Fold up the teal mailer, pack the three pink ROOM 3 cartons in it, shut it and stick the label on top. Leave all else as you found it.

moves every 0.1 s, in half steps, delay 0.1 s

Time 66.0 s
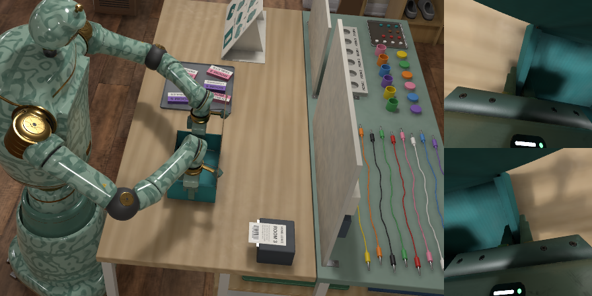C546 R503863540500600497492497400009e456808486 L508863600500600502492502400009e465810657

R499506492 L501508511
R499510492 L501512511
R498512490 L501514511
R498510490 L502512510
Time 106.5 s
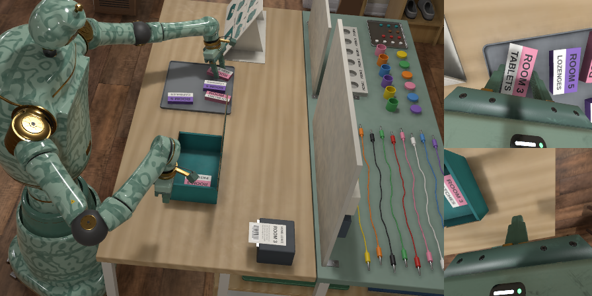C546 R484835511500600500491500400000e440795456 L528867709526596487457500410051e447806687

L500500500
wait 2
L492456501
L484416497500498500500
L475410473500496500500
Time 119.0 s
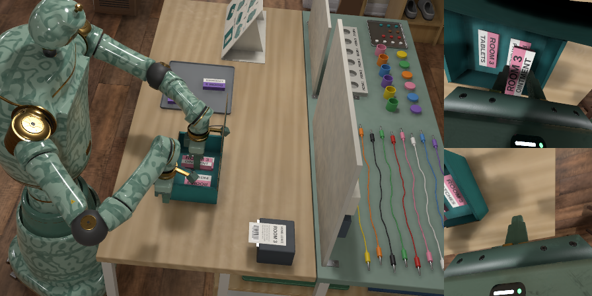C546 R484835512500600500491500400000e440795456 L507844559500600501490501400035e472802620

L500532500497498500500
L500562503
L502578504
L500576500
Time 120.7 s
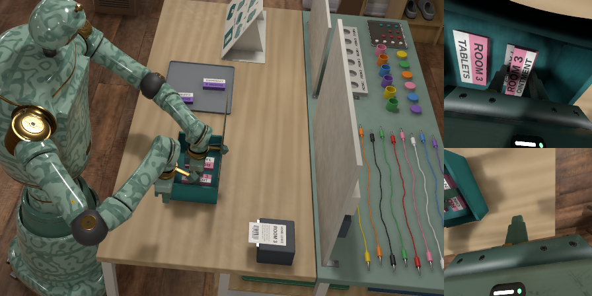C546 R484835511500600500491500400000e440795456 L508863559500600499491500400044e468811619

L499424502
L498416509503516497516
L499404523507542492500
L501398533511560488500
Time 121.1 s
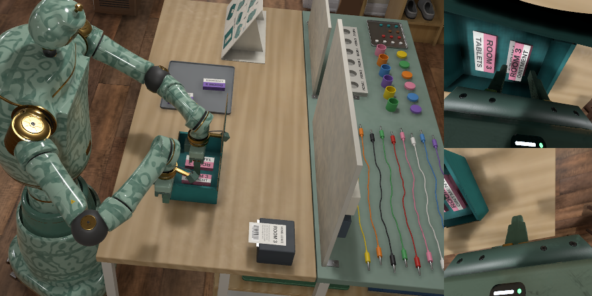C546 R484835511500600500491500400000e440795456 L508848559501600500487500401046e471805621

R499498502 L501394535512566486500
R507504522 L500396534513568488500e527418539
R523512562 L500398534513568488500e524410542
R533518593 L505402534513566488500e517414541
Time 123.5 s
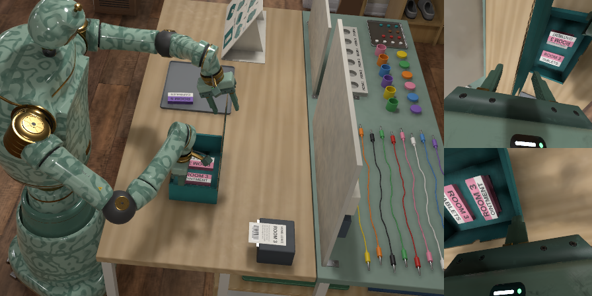C546 R494850541500600501490501400000e455806481 L529801576534594497407535509048e479780634

L493502502500500500480
L497502503501500496500
L490504502499500470500
L478510504496500444500
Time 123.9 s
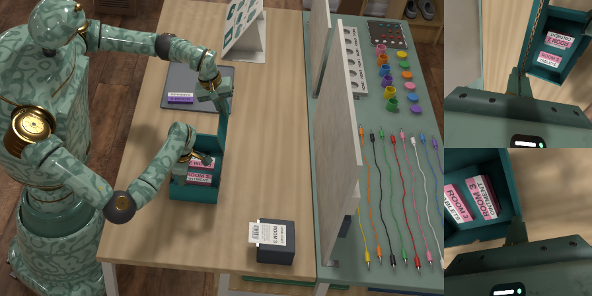C546 R494850541500600501490501400000e455806481 L527804575537593496408537509002e478785638

L478514504494500431500
L486514504494498431500
L490516502494498434500
L490518502494498431500
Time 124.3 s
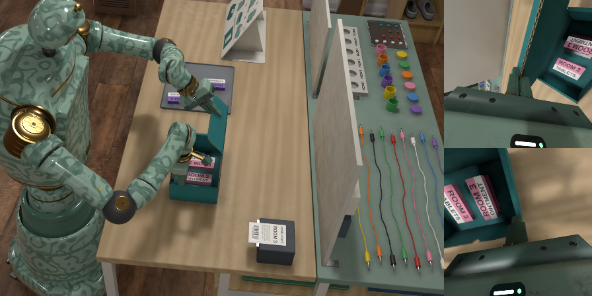C546 R495850541501600501490501400000e455806481 L522806576576564493436577506002e473800647

L493518502494498431500
L496518502494498431500
L499518502494498434500
L499518502492498432500e486524504
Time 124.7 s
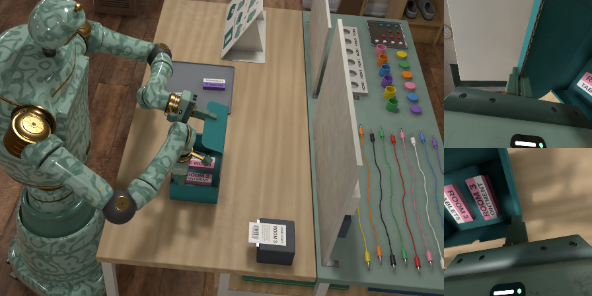C546 R495850541501600501490501400000e455806481 L521810576598518490482598502002e468808653

L502518501494498431500e489524491
L503516500494498437500e490526481
L503508500496498459500e493518483
hold
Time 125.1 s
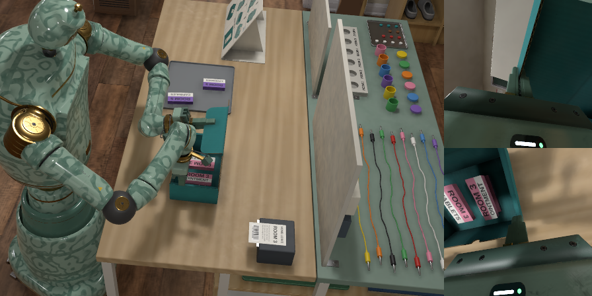C546 R495850541501600501490501400000e455806481 L521814576595471490529596497002e466812651

hold
hold
L490490502502498525528
L475482505504498551533
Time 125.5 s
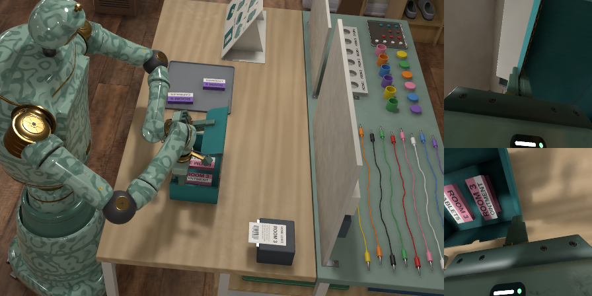C546 R495850541501600501491501400000e455806481 L521814576595472490528596498002e466812652

L454482507505500549500e494504516
R497508497 L437486509504500538508e488518505
R497490497 L430488513502500534500e479532500
R497466495500496500500 L433490522501500533500e473540498
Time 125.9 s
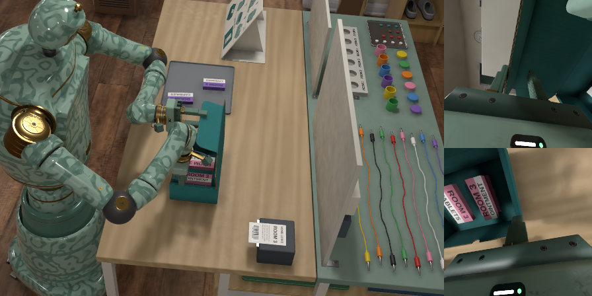C546 R495849541500600501490501400000e455806481 L510811578599507490493600501040e463815654

R500436479504482493500 L460496542490498542500e470534513
R504418461507464485540 L489502562480496554500e470522532
R509422453509452481540 L511506573476498561500
R514430454508448478540 L521508577476498561500
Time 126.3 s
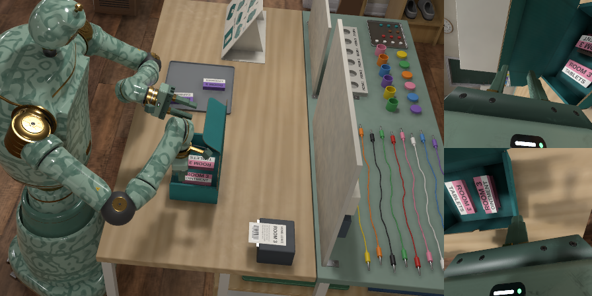C546 R495838537506600504504504400000e454801475 L503810586593534489465594494040e458820658

R517434456508446478517e472504462 L520508578475498563500e491468569
R518436458510444479500e474510472 L517506575475498563505
R527440460510444479500e479510482 L532502567475498563500
R539444468510444479500e493510496 L552502553475500563500
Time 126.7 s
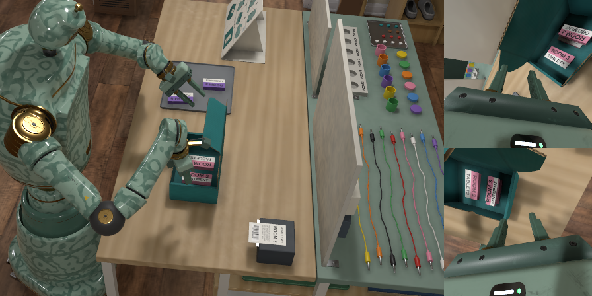C546 R499822526519597518548507413045e447801466 L508811604566572479425561476045e456811674

R562452480508444478500e511514520 L568500543475500563500
R580464493508446478500e527516545 L576502537474498560500
R588486508509454481500e534520564 L582512513477498554500
R582508516507464485500e533522571 L576522489480500544500
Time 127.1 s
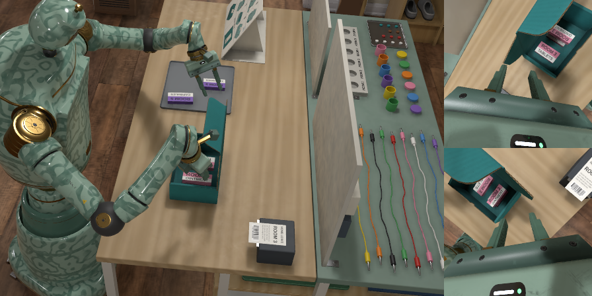C546 R511813523522592532576504435045e450803471 L521811612534588465408523468045e460804674

R550516512504480490500 L547520483490500523500
L516510490
R497498503
L496500499501500498500
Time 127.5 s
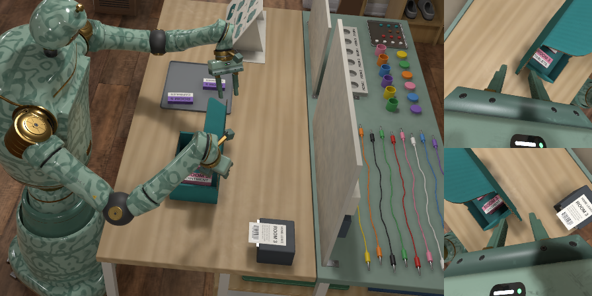C546 R522815525523589540586500450045e454806480 L531815611516589457406500467045e467800665

hold
hold
hold
R499498502
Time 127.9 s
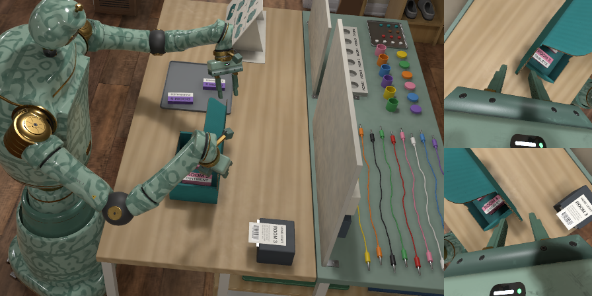C546 R522815525523589539586500449045e454806480 L531815611516589457406501467045e467800665

L497500497
hold
R499498502
hold
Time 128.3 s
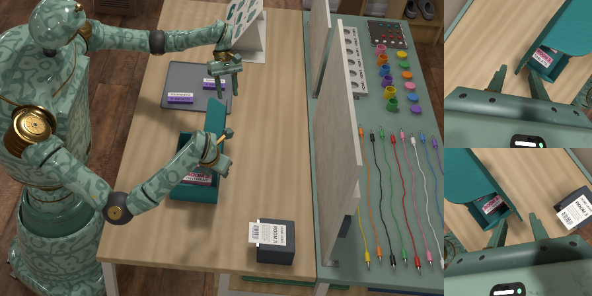C546 R522815525523589539586500449045e454806481 L531815610516589457406501467045e467800665

hold
R501520511500500497500 L498520490498500499500
R503542524500500494500 L497540482498500496500
R506552527 L498550477
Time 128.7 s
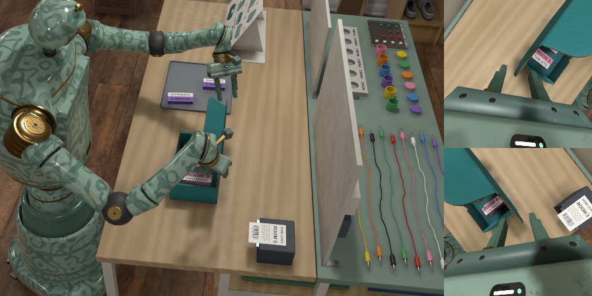C546 R523819528525589539586498449045e453810483 L531819608517589457406502467045e466804664

R504548522500500497475 L498546477500500497475
R493530515 L492530485
R482510508500500500473 L481510494500500500473
R478500507 L477498499
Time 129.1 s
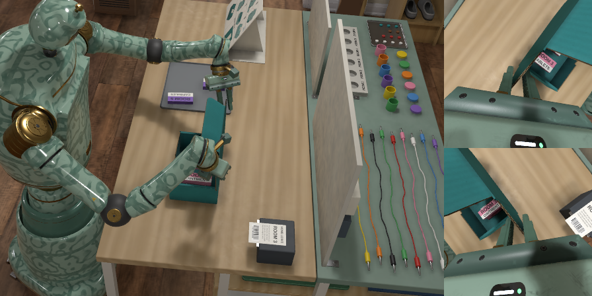C546 R522826531526588539586497449007e452814485 L530826605518588456406502467007e464808663

R480500504500504500500 L480498501500494500500
R483500507500522500500e489514498 L481498497500478500500
R486500509500542500500e487518499 L482498493499458502500e485516511
R487500515501560498500e489516504 L484498488497440500500e486516507
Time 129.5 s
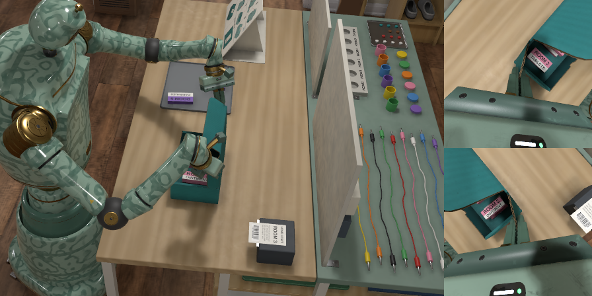C546 R519826533530588537580498441002e449816484 L526826605522588459410503457002e462809665

R488500516501570498500e493512508 L486498485497430500500e493510502
R493500520501574498500e503508518 L489498482496426499500e501504493
R497502521503574497500e510504528 L491500479496424499500e509502481
R503500521503574497500e517500539 L497498479496426499500e518498468
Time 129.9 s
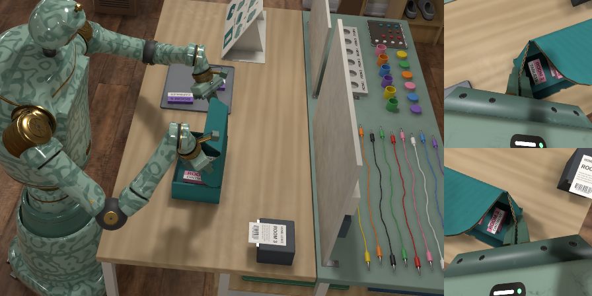C546 R517826537545587519541499409002e448819486 L523826601541587474443502418002e460812666

R504500520503570497500 L501498477496430499500
R507500517503558497500 L504498483496442499500
R508502512501546493500 L503500487495454496500
R496508507497528482500 L495508493496472483500
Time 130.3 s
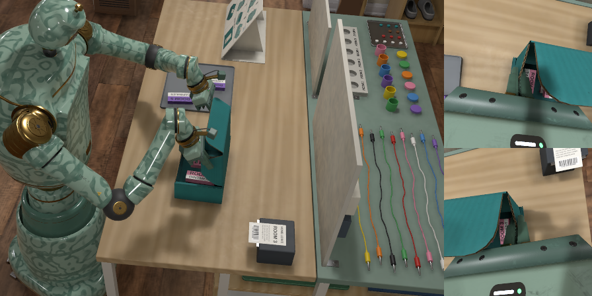C546 R518826541552586498493502400002e452819495 L524826597551586493489498401003e465811657

R486516504494514468500 L483516498499486467500
R476524503490508454500 L473524500500494455500
R472534502488506444500 L469532502499494443500
R469542502487506439500e444526449 L468540504499494438500
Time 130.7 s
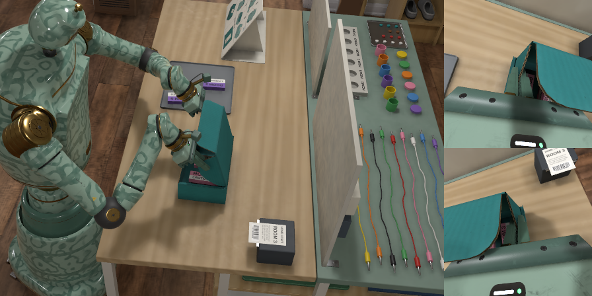C546 R515830541572569494489504401003e446824490 L520830597572569492492496400003e458818662

R470546503489506437500e449520458 L470542503499494438500
R475548502489504440500e457520473 L475544505499494441500
R480544501489504448500e467522492 L479542503499496446500
R486532501492504464500e478520504 L486532501500496463500
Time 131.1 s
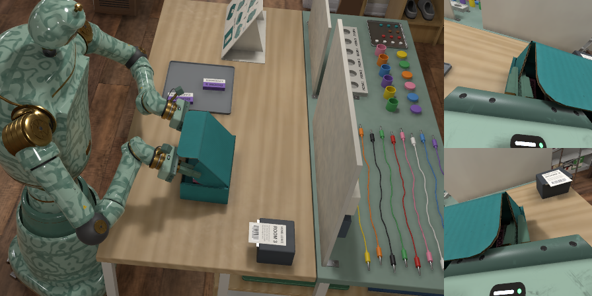C546 R509840542596527492491503400002e433828477 L514840597596527489490497401003e443826673

R492522501494506479500e486516509 L492518501500494479500
R494512500498506490500
hold
L500500500499494502500
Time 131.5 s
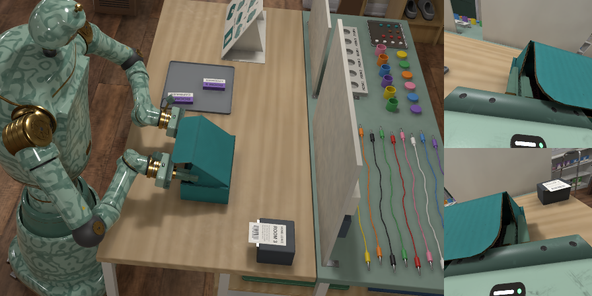C546 R508842542598517492492502400002e432829477 L513843597598517489489499401002e441827673

hold
hold
R497504500500506500514
hold
hold
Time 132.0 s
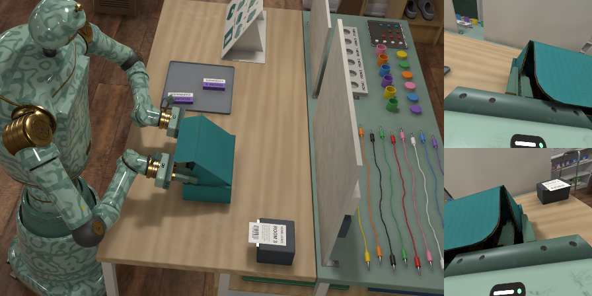C546 R508843542598517491490502400016e432830478 L514843598598518492492499400002e441828672

R500500500497502500500
R494498500
R470494503498500506500
R445490505497498516500
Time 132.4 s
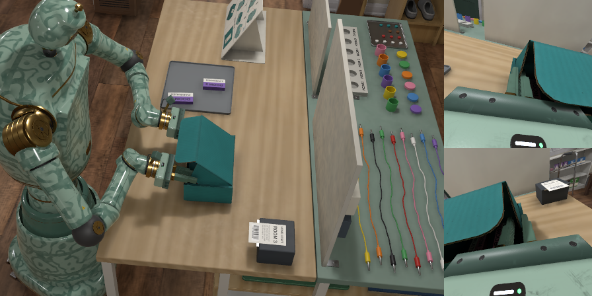C546 R505842542598519490490501401016e430831478 L514843598598518492492499400002e441828672

R442494500484490539500e488498484
R454500492472480560500e507482477
R473498476461468569500e525464471
R486486464455460570500e537448466
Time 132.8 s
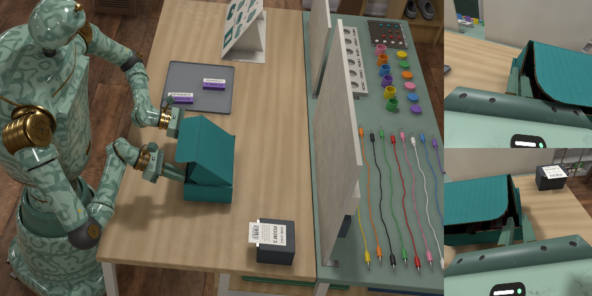C546 R495842540585552496507481402016e431828474 L513843598598518492492499400002e441828672

R497458463459452560500e547430461
R504434471466450548500e553416464
R512422489472446542500
R521420516476444540540
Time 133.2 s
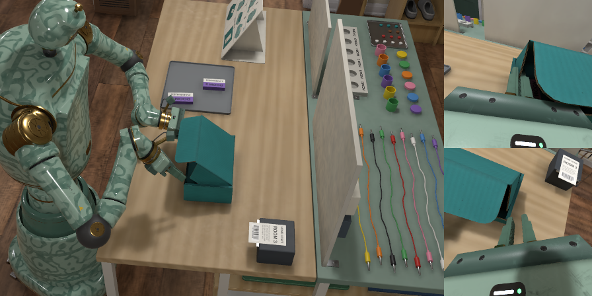C546 R496830535561579505550467420016e441812467 L513843598598518492492499400002e441828672

R526432552479440540540
R527452585479440540540
R527480609479442543540e586444612
R525502620479444543538e573456638
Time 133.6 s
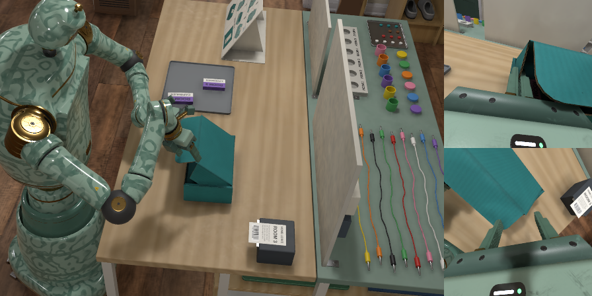C546 R502820551530595511587477455094e460796483 L514843598598518492492499400002e441828672

R524520622477448541500e556466652
R522530615477454538500e537472662 L497498500498500499514
R514528584484466528500
R504514538492486512500
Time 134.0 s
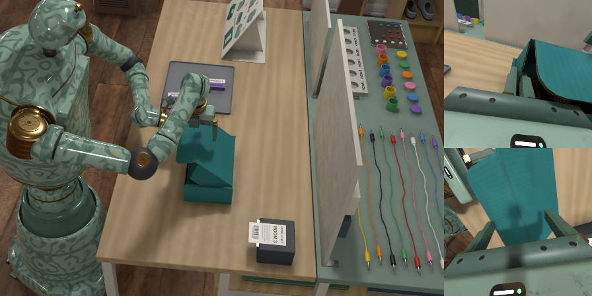C546 R506825574501600501599499489103e468789514 L513843598598518492492499400016e441828671

hold
hold
R500502500501500498500 L482496503500502503500
L452492506503502508500
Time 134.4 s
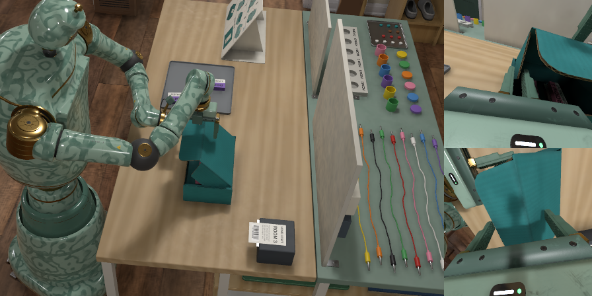C546 R506826574500600500600500490103e468789516 L513843597598518492492499400016e441828672

L441492510517508526500e490490523
L448500514535516549500e512472526
L470500522549528559500e532450530
L488492532558538558500e548430534
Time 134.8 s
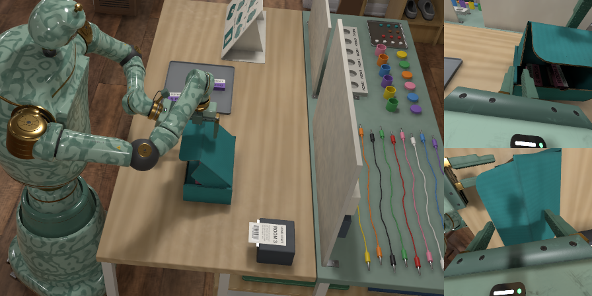C546 R506826575500600500600500491103e468790516 L502842601587548488478516404016e441823678

L504488535556548554500
L518494531546558551534
L530500521532566549500
L537502509519572545540
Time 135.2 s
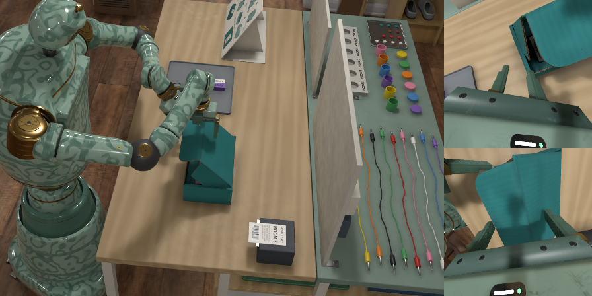C546 R506826575500600500600500491103e468790516 L505841607556581480434528430050e450805685

L545508497507576538530
L550514488498580533500
L550520480491586529500e543506445
L548524470482588524500e551518420
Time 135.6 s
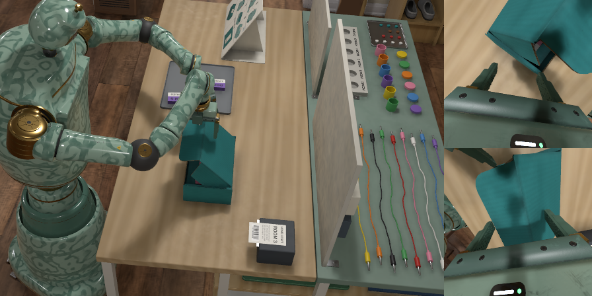C546 R506826575500600500600500491103e468790516 L515844605515590459402507480080e458801680

L531528471481566515500
L511528478489532506500
L499526489
L497524495
